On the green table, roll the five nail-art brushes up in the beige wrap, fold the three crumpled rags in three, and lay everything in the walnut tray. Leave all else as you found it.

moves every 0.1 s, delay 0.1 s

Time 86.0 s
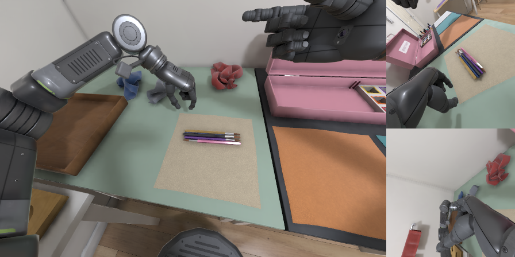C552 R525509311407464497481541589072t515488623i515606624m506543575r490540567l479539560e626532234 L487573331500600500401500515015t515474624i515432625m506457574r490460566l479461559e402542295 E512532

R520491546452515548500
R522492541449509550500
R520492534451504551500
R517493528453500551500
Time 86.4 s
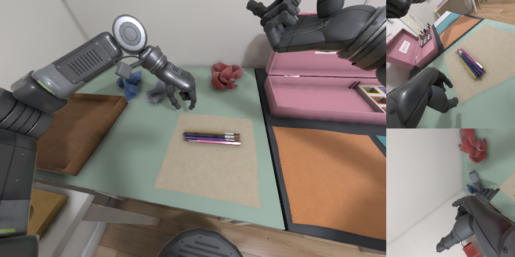C552 R535505330448429548453570553072t515488623i515606624m506543575r490540566l479539560e624533239 L487573332500600500401500515015t515474624i515432625m506457574r490460566l479461559e402542295 E512532

R514496523455498550500e494499511
R511499520455497551500e494497510
R506503516456497550500e494497510
R502505512457496550500e494501511
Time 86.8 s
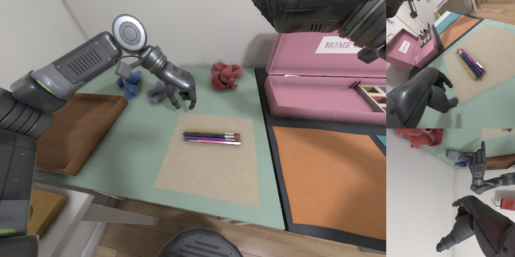C552 R541505341490451587410542513072t515488623i515606624m506543575r490540566l479539560e622532243 L487573332500600500401500515015t515474624i515432625m506457574r490460566l479461559e402542295 E512532

R497507508459496549500e495502510
R495506504459496548500
R492507502458497547500
R492509501457498546500
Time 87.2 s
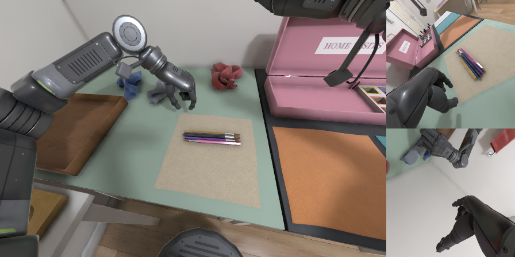C552 R540510344501498600401488501072t515488623i515606624m506543575r490540566l479539560e620532245 L487573332500600500401500515015t515474624i515432625m506457574r490460566l479461559e402542295 E512532

R494514501456501542500
R498523500456505533500
R503531499459507520500
R506536495462507509500
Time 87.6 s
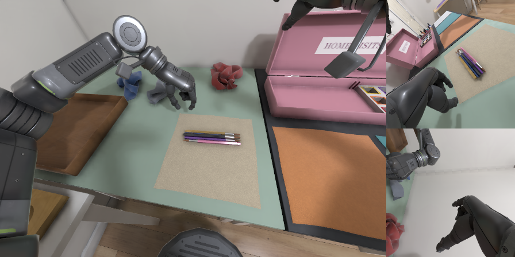C552 R538522344491558581420447529072t515488623i515606624m506543575r490540566l479539560e617532250 L487573332500600500401500515015t515474624i515432625m506457574r490460566l479461559e402542295 E512532

R508538490466505502500
R508536484469503498500
R507533480471500496500
R505527478474498495500
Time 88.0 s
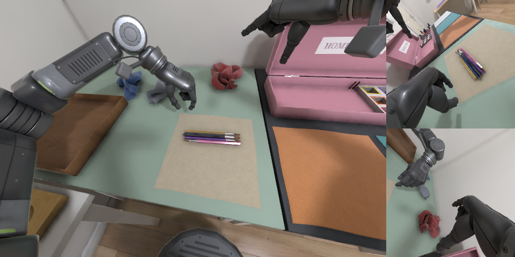C552 R541536339494585553423463551072t515488623i515606624m506543575r490540566l479539560e616530251 L487573332500600500401500515015t515474624i515432625m506457574r490460566l479461559e402542295 E512532

R504522476476497496500
R503517476479496496500
R502513476481495497500
R501509477484495497500
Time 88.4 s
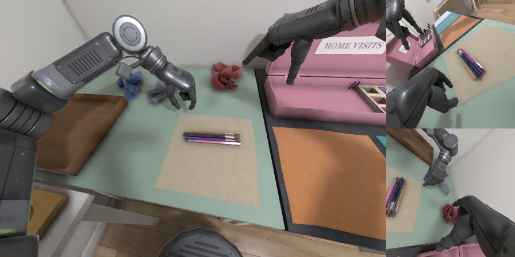C552 R543546328498598521418486556072t515488623i515606624m506543575r490540566l479539560e614529253 L487573332500600500401500515015t515474624i515432625m506457574r490460566l479461559e402542295 E512532

R502506480486495498500
R502504483488496498500
R501503486491497499500
R500502489493497499500
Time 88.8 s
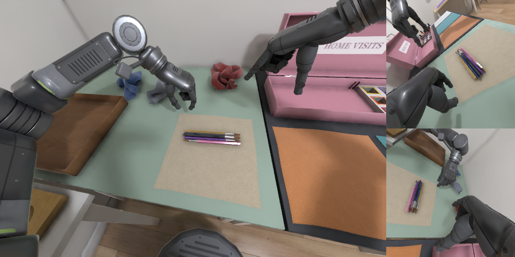C552 R544548320500600504415498552072t515488623i515606624m506543575r490540566l479539560e614529254 L487573332500600500401500515015t515474624i515432625m506457574r490460566l479461559e402542295 E512532

R501500492
R501499496498499500500
R500499498
hold
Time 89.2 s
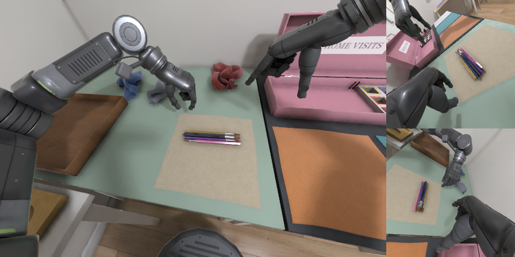C552 R544549318500600500414500551072t515488623i515606624m506543575r490540566l479539560e613529254 L487573332500600500401500515015t515474624i515432625m506457574r490460566l479461559e402542295 E512532

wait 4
R500498498
hold
hold
hold
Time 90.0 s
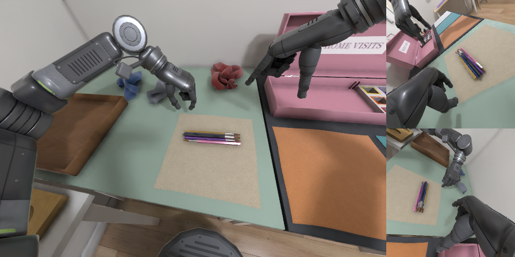C552 R544549318500600500414500551072t515488623i515606624m506543575r490540566l479539560e614529254 L487573332500600500401500515015t515474624i515432625m506457574r490460566l479461559e402542295 E512532

R495505502500497500500t500503501i500497501
R490512505500494500500t500509502i500492502
R487518506500492500500t500511501i500489501
R488519506500491500500t500511500i500488500
R490519505500491500500t500510500i500489500
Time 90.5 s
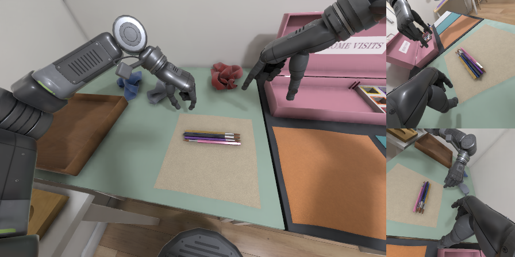C552 R541554320500600500410500544057t515498625i516595626m506543575r490540566l479539560e611533258 L487573332500600500401500515015t515474624i515432625m506457574r490460566l479461559e402542295 E512532

R491520504500491500500t500511500i500488500
R493520503500492500500t500513500i500487500e495508507
R494521502501492500500t500511500i500488500e495509507
R496521502501492500500t500510500i500488500
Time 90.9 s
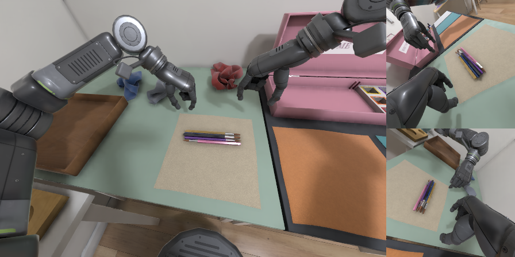C552 R537561322500600499406500534038t515509625i516582625m506543575r490540566l479539560e609536260 L487573332500600500401500515015t515474624i515432625m506457574r490460566l479461559e402542295 E512532

R496522501500491500500t500509500i500490500
R498522501500492500500t500509500i500495500
R498521500500492500500t500502499i500495499r500500499
R499513499t501516496i502481495m500500498r500500498l500500498
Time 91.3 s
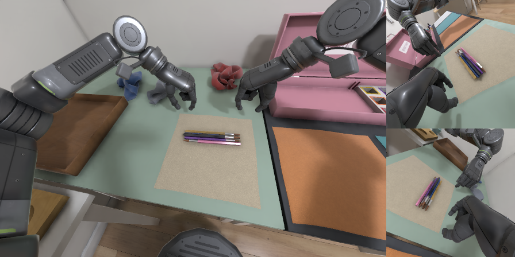C552 R536570323500600500403500523020t515521625i516570625m506543574r490540566l479539560e608541263 L487573332500600500401500515015t515474624i515432625m506457574r490460566l479461559e402542295 E512532

R500504499500498500500t500503500i499499500m501500500r499500500l500499500
Rt501512498i501491498m500500499r500500499l500500499
Rt499495502i498510503m500500501r500500501l500500501
Ri499506501
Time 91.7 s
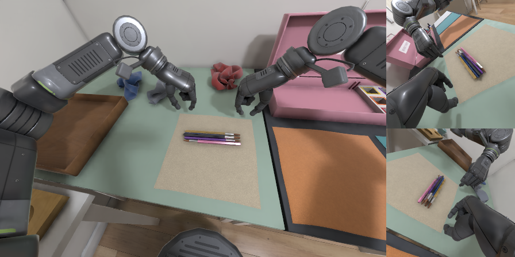C552 R536574323500600500402500519008t516530623i516562624m507543574r490540566l479539559e608543263 L487573332500600500401500515015t515474624i515432625m506457574r490460566l479461559e402542295 E512532

R500502499 L500502499
R500507498 L501508499500501500500
R500512497 L502513499500502500500
R501513497 L503515498500503500500
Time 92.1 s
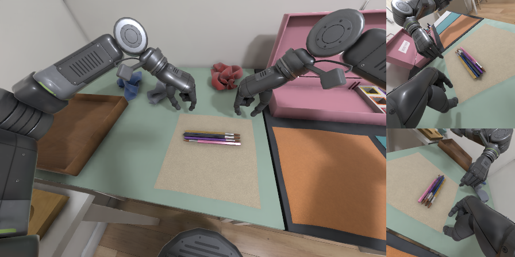C552 R536576323500600500402500519015t515525625i515568625m506543574r490540566l479539559e608544263 L487575332500600500401500516015t515474624i515432625m506457574r490460566l479461559e402543295 E512532

R501512498 L503512498
R500507498 L502508498500501500500
R500505499 L500505499
R500503499 L500503499
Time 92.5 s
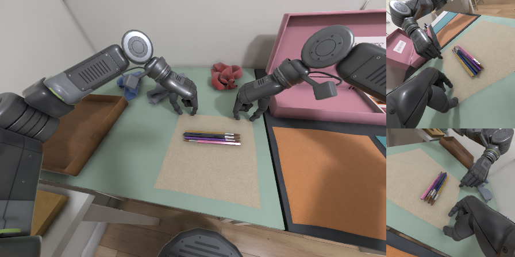C552 R536580322500600500402500519015t515525625i515568625m506543574r490540566l479539559e609546262 L488580331500600500402500518015t515474624i515432625m506457574r490460566l479461559e402545295 E512532

R500503499 L500502499
L500501499
hold
hold
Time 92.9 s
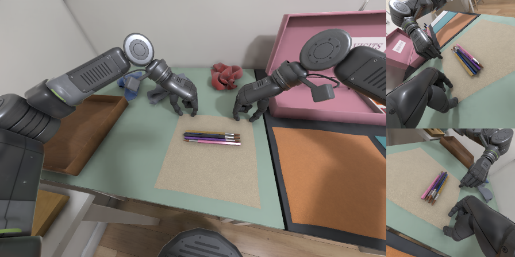C552 R536581322500600500402500519015t515525625i515568625m506543574r490540566l479539559e609547263 L488581332500600500402500518015t515474624i515432625m506457574r490460566l479461559e403546295 E512532

R499502500t501506500i500496500 L501501499t501495500i500504500
R498502500 L502501499
Rt500507500i500496500e499499502 L502501499i500504500
R497502500t500506499i500495500 L502501499t500496500i500505500
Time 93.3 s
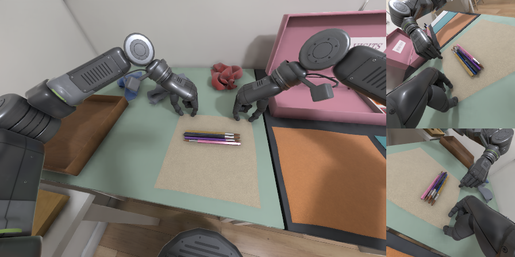C552 R536580323500600500402500519011t515528625i515565625m506543574r490540566l479539559e608546263 L488581332500600500402500518011t515471624i515434625m506457574r490460566l479461559e403546296 E512532

Rt500506499i500495500 L502501499t500496500
R497502500t500506500i500495500 L502501499t500496500i500505500
R498502499t500504500i500495500 L502501499t500496500i501505500
R498502499t500504500i501495500 L502501499t500496500i501506500
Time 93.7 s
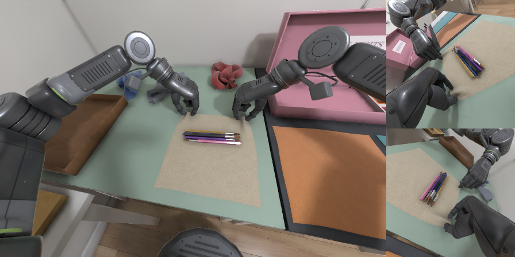C552 R535580323500600500402500519003t515534624i515561626m506543574r490540566l479539559e608545263 L489580331501600500402501518006t515468624i515438626m506457574r490460566l479461559e403546296 E512532

R498502499t500505500i501494500 L502501499t500496500i501506500
R498502499t500505500i501494500 L502501498t500495500i501506500
R498502499t500505500i501494500 Lt500495500i501507500
R498502499t500505500i501493499 L501501498t500495500i501507499
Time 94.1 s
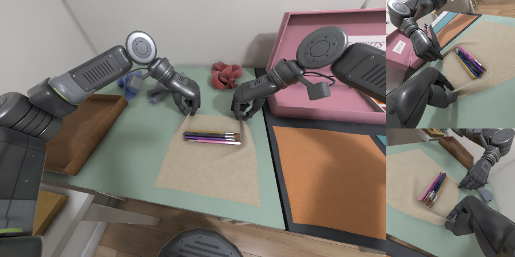C552 R533580323499600500402499519000t515539625i516555626m506543574r490540566l479539559e607545264 L490580331501600500402501518000t515464625i516444626m506457574r490460566l479461559e404546296 E512532

Rt500506500i501493498 Lt500493499i501508498
Rt500507499i501493498 L501501499t500493500i501507498
Rt501506498i501493498 Lt500492499
Rt501511496i502489496m500500498r500500498l500500498 Lt501494498
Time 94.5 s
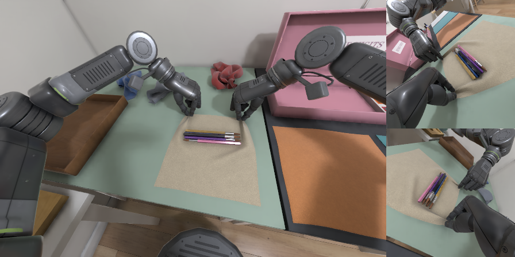C552 R533580323500600500402500519000t515539626i516553626m506543574r490540566l479539559e607545264 L491580331500600500402500518000t515461626i517447626m506457574r490460566l479461559e404546296 E512532

Rt501514495i502486495m500500497r500500497l501500497 Lt501489495i502511496m500500498r500500498l500500498
Rm500500497 Lt501486495i502514495m500500497r500500497
Rm500500497r500500497l501501497 Lm500500497l501500497
Rm500500497r500500497 Lm500500497r500500497
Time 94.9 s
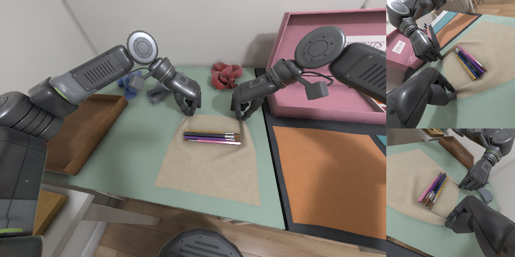C552 R533580323500600500402500519000t515539625i516553626m506543571r490540563l479539557e607545264 L491580331500600500402500518000t515462625i517448626m506457572r490460563l479461558e404546296 E512532

Rm500500497l500500498 Lm500500497r500500497l501499498
Rm500500497r500500497l500500498 Lm500500497l500500498
Rm500500497l500500498 Lm500500497r500500497l500500498
Rm500500497r500501497l500501498 Lm500500497l500500498
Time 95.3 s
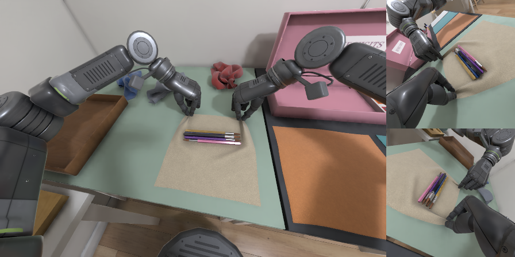C552 R533580323500600500402500519000t515539625i516553626m506543567r490540560l479540554e607545264 L491580331500600500402500518000t515462626i516448626m506457568r490460561l479460555e404546296 E512532

Rm500500497l500501498 Lm500500497r500499497l500499498
Rr500501498 Lm500500497l500499498
Rm500501498l500501499 Lm500499498l500499498
Rt502520492i503481492r499501499 Lt502480492i503518492r499499499l500499499
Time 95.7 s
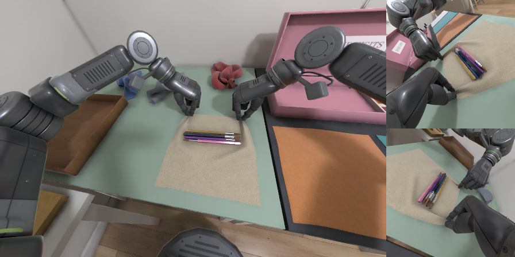C552 R533580323500600500402500519000t515539625i516553626m506544564r491541557l478541551e607545264 L491580331500600500402500518000t515462626i516448626m506456564r490459557l478459552e404546296 E512532

Rt503525490i505476489 Lt503474489i505523489m500499499
R500501499i504475489r499501499 L500500499i504524489r499499499
R500498498r500502499 L499497498r500499499
R500496498t503525490 L499494498l500500499
R500493498 L500492498r500499499
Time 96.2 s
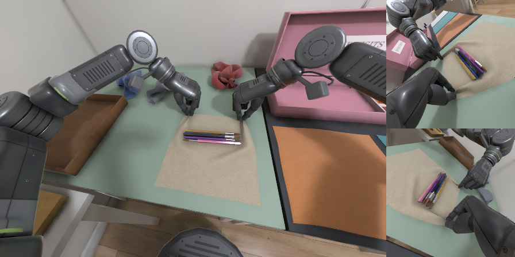C552 R533579322500600500402500519000t514539625i517552626m506544563r490543556l478542551e607545264 L491580330500600500402500518000t514461625i517448626m506455563r490458556l478459551e404545296 E512532

R499490496503500500500 L500490496502500500500e499493499
R499489494506500499500 L499489494506500499500e494493496
R499489492509500498500 L498489492509500498500e490494494
R499489492510500498500 L498489492510500498500
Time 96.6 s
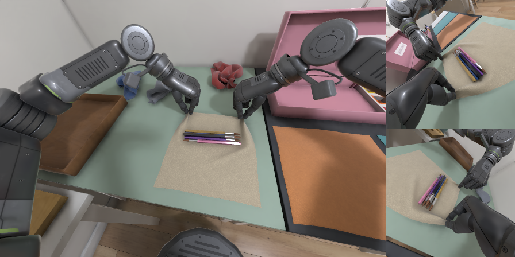C552 R533576321501600505402500519000t514539625i517552626m506544563r490543556l478542551e608544262 L490576329501600505402500518000t514461625i517448626m506455563r490457556l478459551e403543295 E512532

R499491493508500498500 L499491493508500498500
L500494496504500499500
hold
L500500500
